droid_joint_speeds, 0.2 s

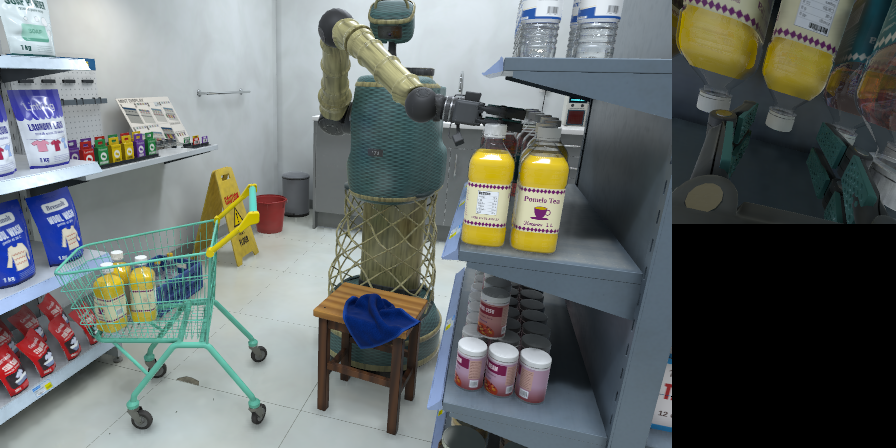R joints 131 -15 44 77 -93 43 52, 704 512 1109, -8 99 -11, -100 -8 0, 66. Torso joints 491. Base. Camera 1953 557 1195, -89 -36 -29, -38 92 2

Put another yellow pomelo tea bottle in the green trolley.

[-0.06, -0.02, 0.07, -0.07, -0.05, -0.09, 0.01, 0.41, 0.002, 0.000, 0.000, 0.00]
